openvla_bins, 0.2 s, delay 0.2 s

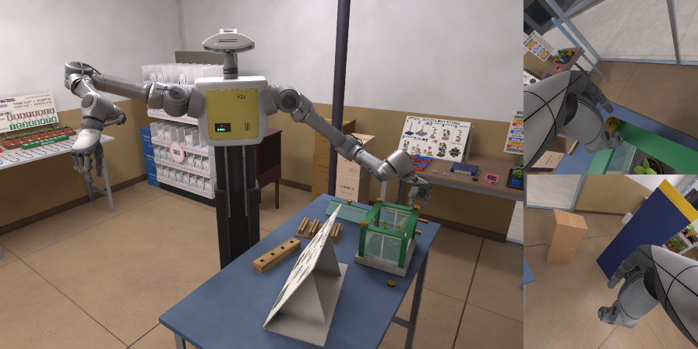R -538 4 1131, 2 93 37, -12 37 -92, 21, tips 14 24 134, 17 77 136, 7 47 80, -11 43 71. L 640 129 1438, 2 93 36, -94 14 -30, 22, tips 14 -25 134, 16 -80 137, 7 -47 80, -11 -44 71. Base. Camera 851, -2 -93 -37

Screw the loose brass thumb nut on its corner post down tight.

128 128 128 128 128 128 52 128 128 128 128 128 128 128 128 128 128 128 128 127 127 131 130 127 128 55 128 128 128 128 128 128 128 128 128 128 128 128 128 128 128
